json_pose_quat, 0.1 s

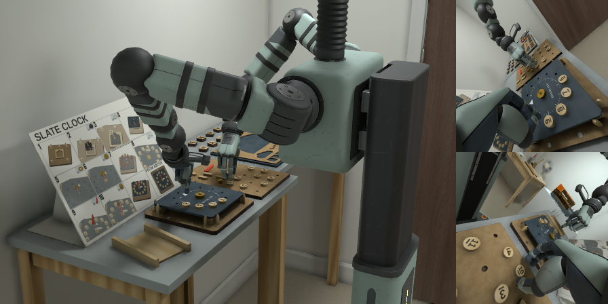R 406 -200 46, -1 0 -100, -17 98 0, 30, tips 13 18 104, 20 60 105, 5 60 105, -8 34 55. L 406 44 85, 1 0 -100, -34 94 0, 0, tips 18 -37 67, 14 -40 105, 5 -36 62, -8 -34 55. Base. Camera -424 1337 741, 45 -83 -34, -88 -48 0
{"right": {"position": [0.406, -0.200, 0.046], "rotation": [0.003, 0.088, -0.996, 0.000], "gripper": 0.030, "thumb": [0.013, 0.018, 0.104], "index": [0.020, 0.060, 0.105], "middle": [0.005, 0.060, 0.105], "ring": [-0.008, 0.034, 0.055]}, "left": {"position": [0.406, 0.044, 0.085], "rotation": [0.005, -0.174, 0.985, -0.001], "gripper": 0.000, "thumb": [0.018, -0.037, 0.067], "index": [0.014, -0.040, 0.105], "middle": [0.005, -0.036, 0.062], "ring": [-0.008, -0.034, 0.055]}, "base": [0.000, 0.000, 0.000]}

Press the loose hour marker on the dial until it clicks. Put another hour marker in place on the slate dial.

{"right": {"position": [0.407, -0.199, 0.045], "thumb": [0.013, 0.017, 0.104], "middle": [0.005, 0.060, 0.104]}, "left": {"position": [0.406, 0.045, 0.085], "ring": [-0.008, -0.034, 0.056]}}
